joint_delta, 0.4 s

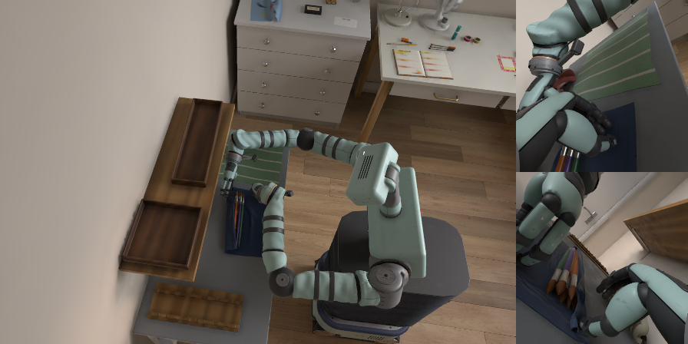R joints 76 47 -31 67 139 -77 -40, 681 -121 828, 10 49 -87, 17 85 50, 41, tips 15 12 105, 18 66 105, 3 65 105. L joints 101 29 -64 93 85 -80 58, 558 -114 812, 1 0 -100, -63 78 -1, 10, tips 13 -28 104, 18 -50 105, 4 -51 105. Torso joints 83. Base. Camera 523 629 2111, 3 -55 -83, -99 -12 4

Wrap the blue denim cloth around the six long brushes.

R523479499445506479483504t497497500i500500500m500500500 L498499499498499501498501t500500500i500499500m500500500 B500500500
